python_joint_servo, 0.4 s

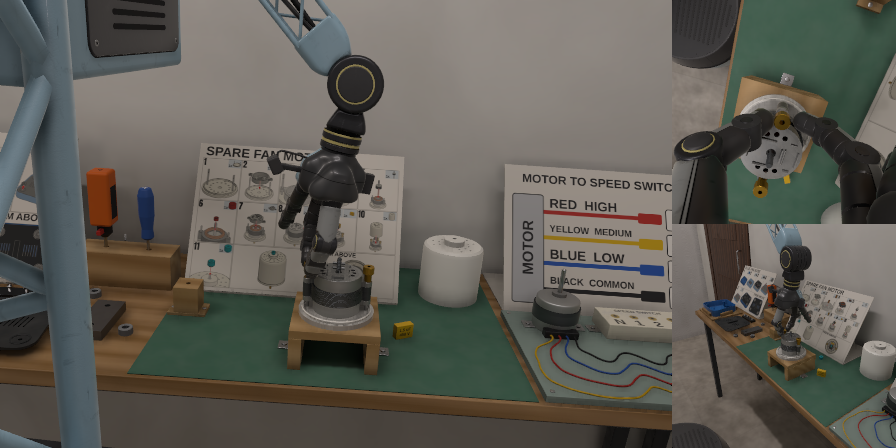R joints -13 73 -45 111 -96 -53 75, 564 -187 941, -6 18 -98, 96 29 0, 19, tips 0 -23 176, 30 125 157, 0 20 178, -30 124 158. Torso joints 796. Base. Camera -286 -278 1285, 95 6 -32, 9 -99 6
arm.servo_j([-0.221, 1.279, -0.787, 1.944, -1.679, -0.929, 1.314])
arm.gripper.move(0.019)
arm.move_thumb(0.000, -0.023, 0.176)
arm.move_index(0.030, 0.125, 0.157)
arm.move_middle(0.000, 0.020, 0.178)
arm.move_ring(-0.030, 0.124, 0.158)
torso.move(0.796)
base.move(0.000, 0.000, 0.000)

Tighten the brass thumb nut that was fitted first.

arm.gripper.move(0.000)
arm.move_thumb(0.000, -0.009, 0.171)
arm.move_index(0.030, 0.123, 0.159)
arm.move_middle(0.000, 0.001, 0.171)
arm.move_ring(-0.030, 0.123, 0.159)
